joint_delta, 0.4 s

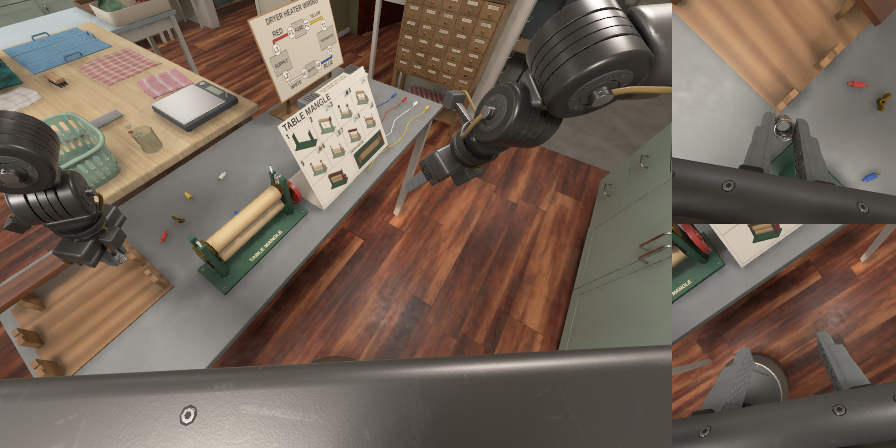R joints 111 42 -102 133 -69 -9 -29, 484 -202 308, 37 21 -91, 49 -87 0, 64. L joints 113 59 -129 127 -80 -10 58, 395 459 196, 4 26 -97, 99 -12 1, 19. Torso joints 877. Base. Camera 121 -3 695, 56 -3 -83, -5 -100 0

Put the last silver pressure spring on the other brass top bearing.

R501501501500500502500500 L525300508567548506501481 T499 B500500500
